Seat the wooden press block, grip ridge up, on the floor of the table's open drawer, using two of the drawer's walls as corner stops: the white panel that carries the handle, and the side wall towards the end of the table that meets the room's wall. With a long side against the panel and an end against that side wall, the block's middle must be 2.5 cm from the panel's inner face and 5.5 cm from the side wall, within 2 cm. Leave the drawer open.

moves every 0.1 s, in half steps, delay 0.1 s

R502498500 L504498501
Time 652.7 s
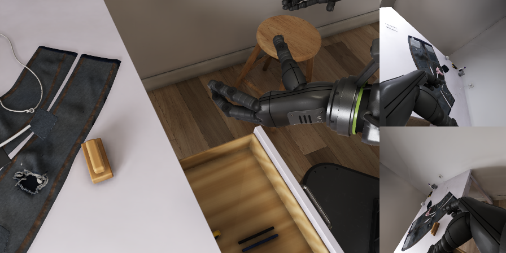C555 R563602403434512426430526567081t513490603i518589604m503590605r489590602l476588586e640605485 L521575331457510590580458543081t513510603i518411604m503411605r489410602l476412586e596602251

hold
Li501500500r500509501l500502501
Lm501500500r500536496l502520506
Li502500500m502500500r502553473l505545497
Lr502543457l506551473
Lr502519463l503531461
Ll501509472
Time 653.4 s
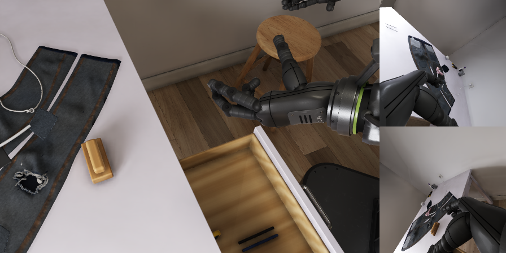C555 R563602403434512426430526567081t513490603i518589604m503590605r489590602l476588586e640605485 L521575331457510590580458543081t513510603i520411604m505411605r491466569l482465572e596602251

Ll500500487
Lr500499496l501500495
L502500500
L499500496
L494504487500498500500r500500499
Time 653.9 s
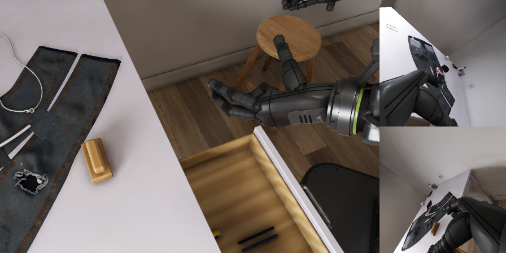C555 R563602403434512426430526567081t513490603i518589604m503590605r489590602l476588586e640605485 L521575331457510590580458543081t513511603i520411604m505411605r491466556l482468551e596602251

L488508474502496498500e505510495
L481514463502494498500e509516491
R504500501 L476520454504492499500e509520491
L469528449505490497500e508530489
L464536444505490495500e503536490
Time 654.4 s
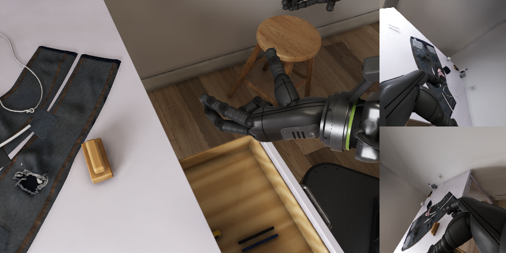C555 R563602403434512426430526567081t513490603i518589604m503590605r489590602l476588586e640605485 L518577325455510589578457545081t513511603i520411604m505411605r491466556l482468550e597605250

L459546446505492495500e501538492
L457554449503494492500e499540494
L455562459503496492500e490542497
L453570473503500492500e484542502
L451574489501502492500e479544507
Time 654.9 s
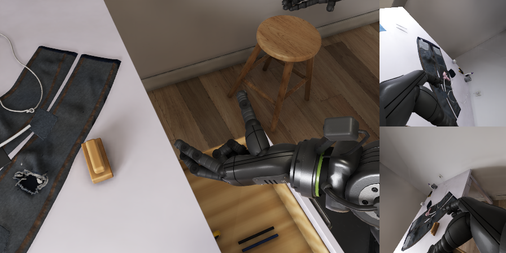C555 R563602403434512426430526567081t513490603i518589604m503590605r489590602l476588586e640605485 L509586315451509587574452547081t513511603i520411604m505411605r491466556l482468550e597613249

Re502498500 L450576507497506493500e468540514
Re500500500 L452574525495508493500e461536521
Re500502500 L455570544491512495500e454530526
Re500502500 L459566561486516496500e447520533
Re500500500 L461558571482518499500e446508535
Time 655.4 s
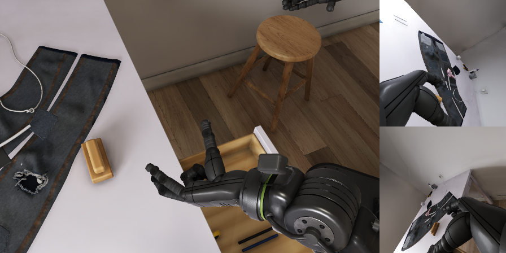C555 R563602403434512426430526567081t513490603i518589604m503590605r489590602l476588586e640605485 L499602316455512588574449544081t513511603i520411604m505411605r491466556l482468550e591621251

Re500500500 L465548576478518501500e446496537
Re500500500 L471538575475516504500e450484537
L474530569471516506500e456476538
L479524562471514508500e463468535
L480518552469512508500e467464532
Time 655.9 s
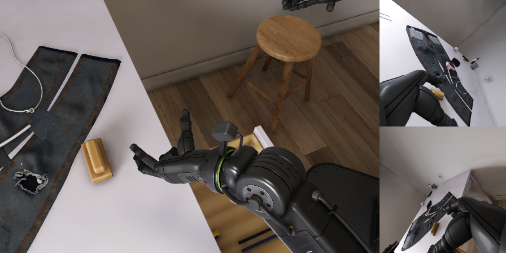C555 R563602403434512426430526567081t513490603i518589604m503590605r489590602l476588586e640604485 L491612330466525591580456542081t513511603i520411604m505411605r491466556l482468550e581621258

L484510540470510510500e474458529
L486504530472506510500e480458523
L487500520475504508500e485462520
L488500512477502507500e490466517
L491498507481502507500e492474513
